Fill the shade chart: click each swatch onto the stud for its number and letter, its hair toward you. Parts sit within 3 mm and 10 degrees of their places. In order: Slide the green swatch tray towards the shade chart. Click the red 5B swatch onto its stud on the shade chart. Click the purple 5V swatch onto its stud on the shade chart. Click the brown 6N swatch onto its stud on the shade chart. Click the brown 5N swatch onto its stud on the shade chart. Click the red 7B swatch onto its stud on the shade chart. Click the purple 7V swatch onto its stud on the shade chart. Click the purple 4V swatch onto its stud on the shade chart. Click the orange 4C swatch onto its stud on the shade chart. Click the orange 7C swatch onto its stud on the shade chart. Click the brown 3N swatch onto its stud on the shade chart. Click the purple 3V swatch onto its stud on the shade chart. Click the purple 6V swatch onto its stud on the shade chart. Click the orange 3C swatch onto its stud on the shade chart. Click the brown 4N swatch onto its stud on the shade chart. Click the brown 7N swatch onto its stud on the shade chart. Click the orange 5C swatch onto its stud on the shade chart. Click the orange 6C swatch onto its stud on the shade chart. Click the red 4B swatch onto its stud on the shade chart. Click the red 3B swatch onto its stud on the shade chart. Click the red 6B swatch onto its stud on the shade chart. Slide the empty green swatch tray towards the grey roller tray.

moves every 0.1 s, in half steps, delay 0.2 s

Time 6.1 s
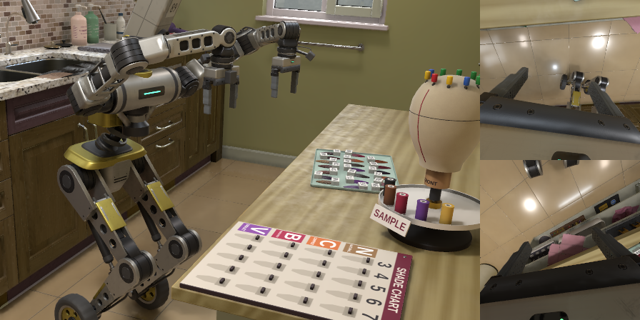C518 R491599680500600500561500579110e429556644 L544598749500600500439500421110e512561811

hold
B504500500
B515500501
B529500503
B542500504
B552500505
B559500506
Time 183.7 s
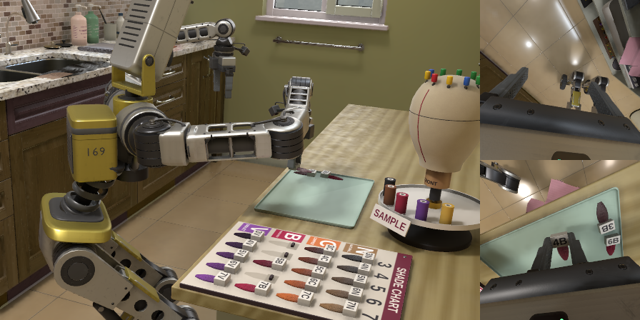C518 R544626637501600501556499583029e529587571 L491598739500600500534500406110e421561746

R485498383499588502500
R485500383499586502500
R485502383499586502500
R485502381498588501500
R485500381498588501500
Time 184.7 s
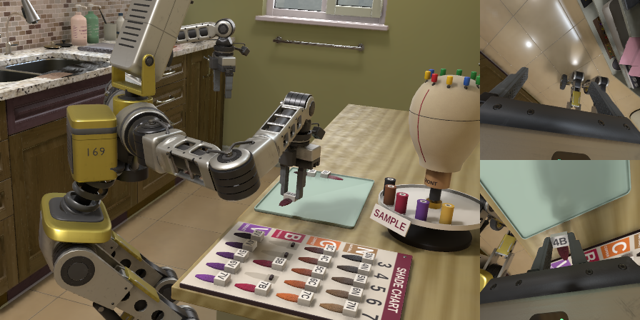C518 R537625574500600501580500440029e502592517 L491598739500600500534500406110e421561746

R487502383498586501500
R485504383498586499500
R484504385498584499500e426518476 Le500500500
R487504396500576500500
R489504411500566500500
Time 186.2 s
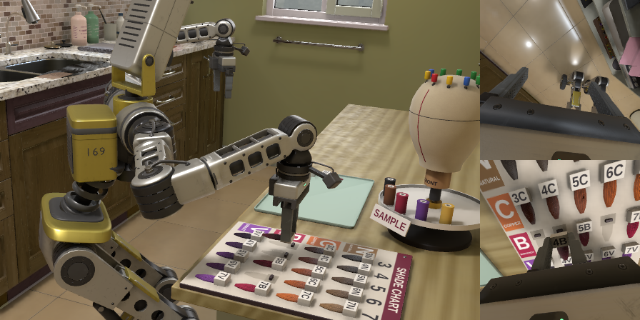C518 R531627524500600500465500406029e467597502 L491598739500600500534500406110e421561746

R500530500
R500528500
R500530500
R500534500
R500536500
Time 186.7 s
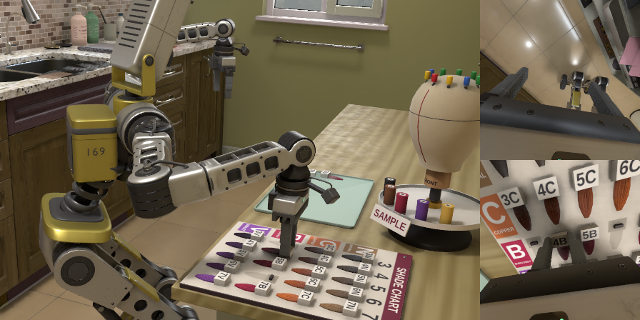C518 R531635524500600499465499406029e464597502 L491598739500600500534500406110e421561746

R500522500
R500504500
R500498500
R500494500
hold
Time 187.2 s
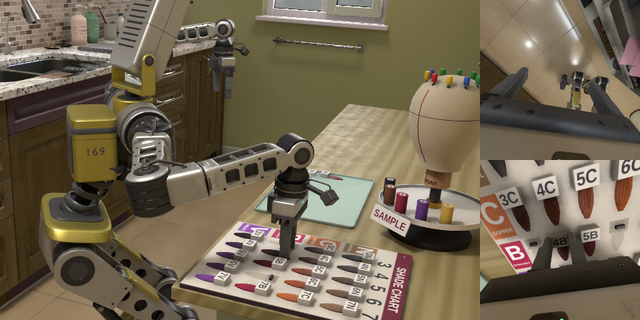C518 R531636524501600499465500406029e464596502 L491598739500600500534500406110e421561746

hold
hold
R500494500499500502510
hold
R500496500
hold
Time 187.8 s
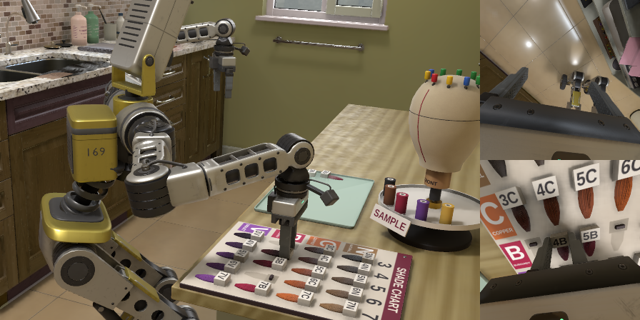C518 R531635524501600499465500406039e464596502 L491598739500600500534500406110e421561746

R500498500
R500486500
R499474502
R502474513
R507478531
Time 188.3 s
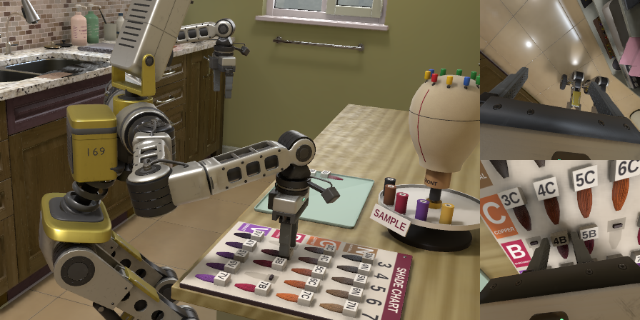C518 R531634524500600499465499406039e465596502 L491598739500600500534500406110e421561746

R514484558500498500500
R519486583
R523490605
R527494619
R530498626
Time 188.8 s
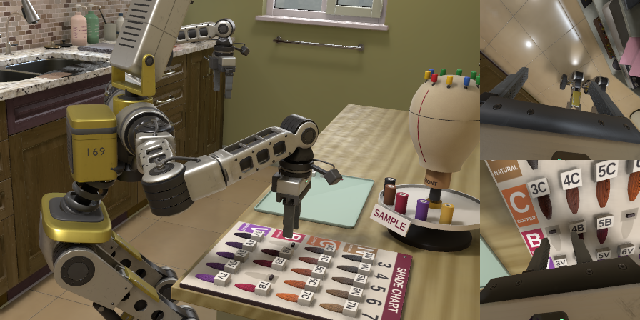C518 R533628536500600499466499406039e473595503 L491598739500600500534500406110e421561746

R529500627502498501500
R528502625e594490557
R528502623e591484567
R530500626
R530500626
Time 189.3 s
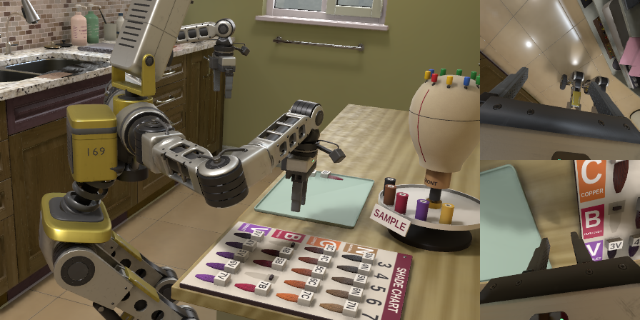C518 R541627569499600499467499406039e499593515 L491598739500600500534500406110e421560746

R528500625
R528502625501498498500
R530502626
R530500626
R530502626502498501500
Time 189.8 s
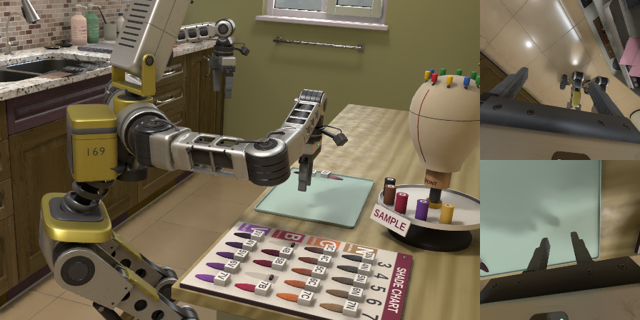C518 R548627603500600499467499406039e520591539 L491598739500600500534500406110e421561746

R530508624
R530516624
R528520623
R527520612501498498500
R524520595
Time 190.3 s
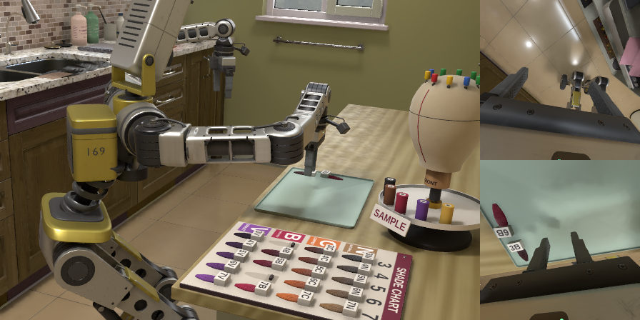C518 R556629637499600499468499405039e530589571 L491598739500600500534500406110e421561746

R517516568
R511510541
R508504517
hold
hold
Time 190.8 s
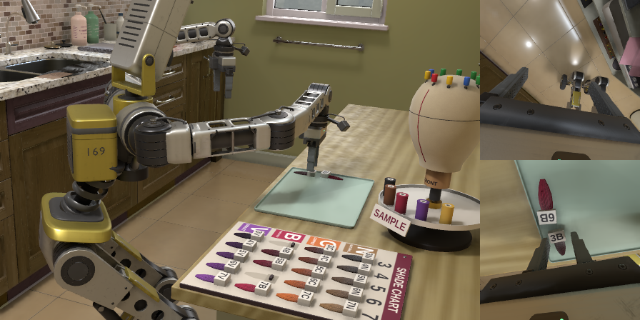C518 R560633658499600499469499405039e527590596 L491598739500600500534500406110e421561746

hold
hold
R500506500
R500512500
R502518499
R502518499
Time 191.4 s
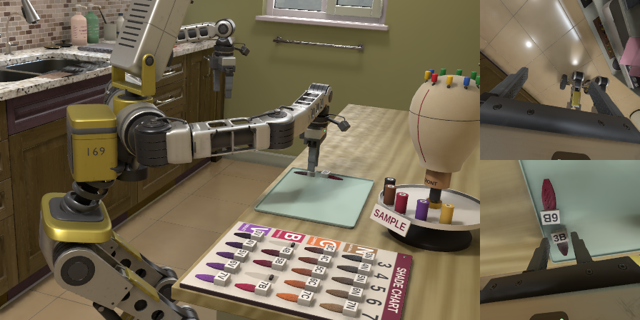C518 R561634659500600500469500405039e527590597 L491598739500600500534500406110e421561746

R500512500
hold
hold
hold
R500500500501500498461
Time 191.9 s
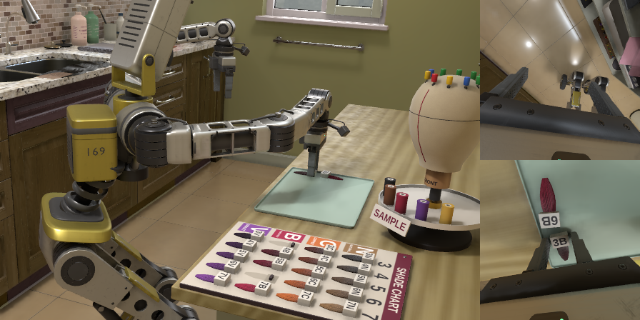C518 R561638659500600500469500405039e527591597 L491598739500600500534500406110e421561746

hold
hold
hold
R500490500
R500474500
R498462493
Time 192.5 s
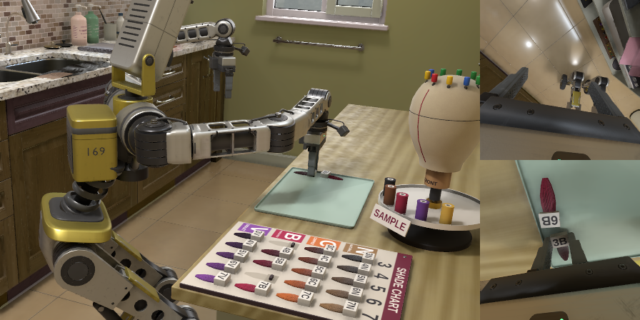C518 R561637659501600500469500405029e527591596 L491598739500600500534500406110e421561746

R496462480
R492464456
R486468429
R478476404499502502500
R474484384
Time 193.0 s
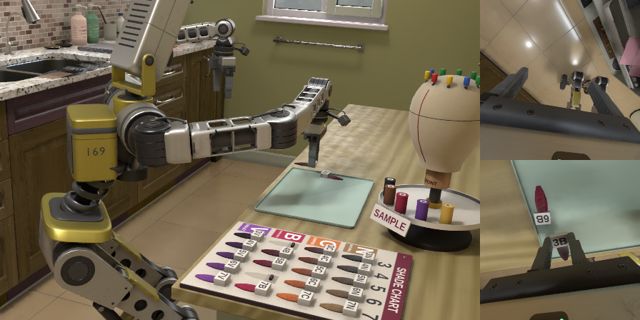C518 R560628653501600500469500405029e528587591 L491598739500600500534500406110e421561746

R472492375e491500368
R471498373
R471500373499502502500
R473500371
R473500371
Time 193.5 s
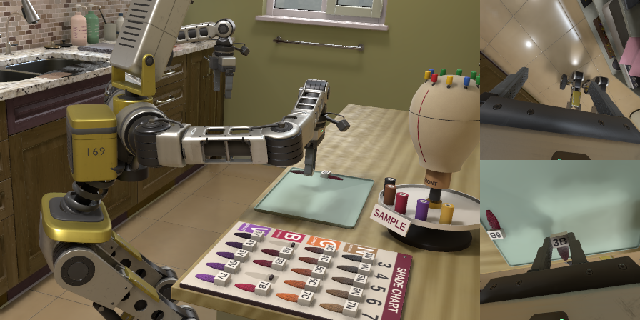C518 R553625621501600500468500405029e528587559 L491598739500600500534500406110e421561746

R471500373
R471502373499502502500
R473502373
R473502371
R473500373
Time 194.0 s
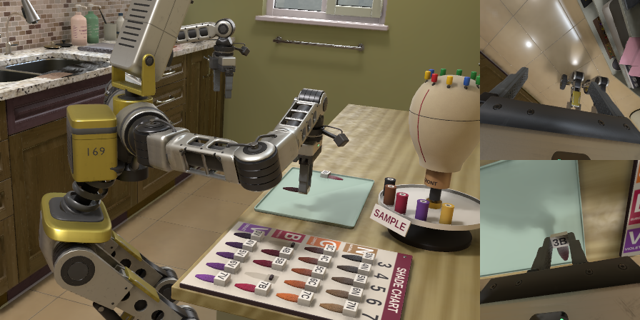C518 R546625587500600500466501406029e514591529 L491598739500600500534500406110e421561746

R473502373
R473504373498502499500
R473504381
R477504393
R483504416
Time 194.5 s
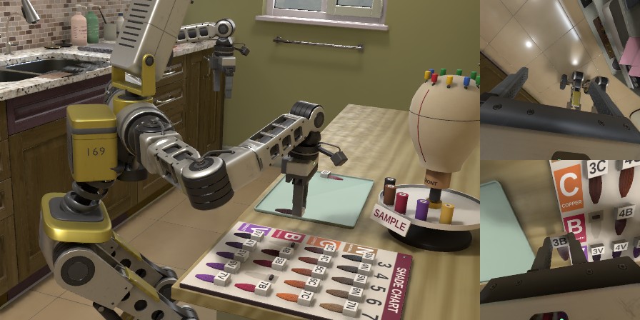C518 R539626556500600500466500406029e489594509 L491598739500600500534500406110e421561746

R489504447
R494502471
hold
hold
hold
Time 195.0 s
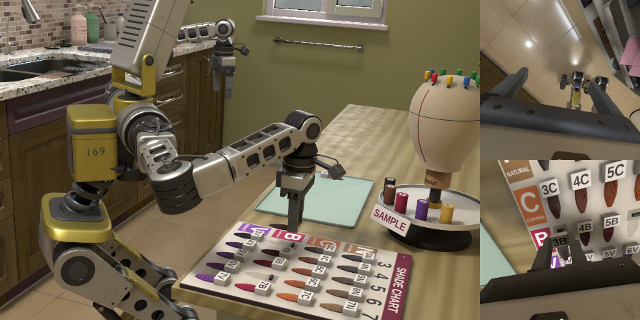C518 R535627536500600500465500406029e475595504 L491598739500600500534500406110e421561746

R501516502
R501532502501502502500e497506497
R500536500e495506496
R500532500e493504496
R500528500e492500498
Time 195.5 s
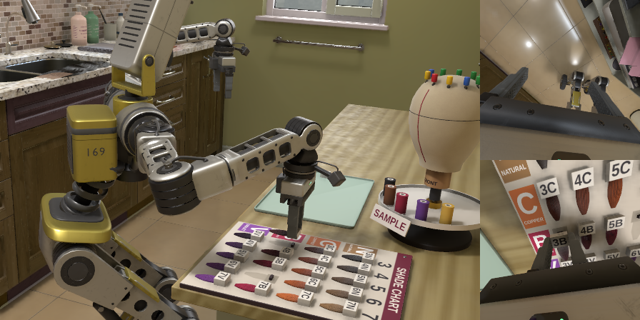C518 R535630536500600500465500406029e474595504 L491598739500600500534500406110e421561746

R500528500e492500498
R500534500e492500498
R500536500e492502498
R500522500
R500506500
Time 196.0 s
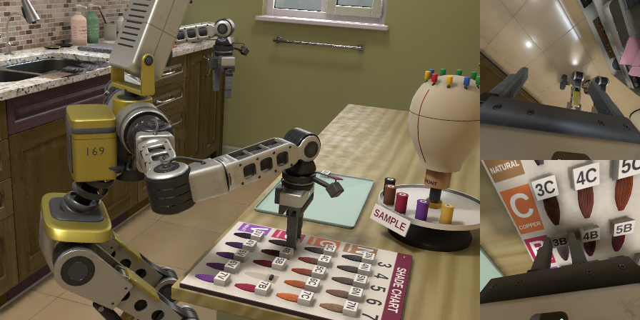C518 R535636536501600500465500406029e473595503 L490598739500600500534500406110e421561746

R499498502
R499494502
hold
hold
hold
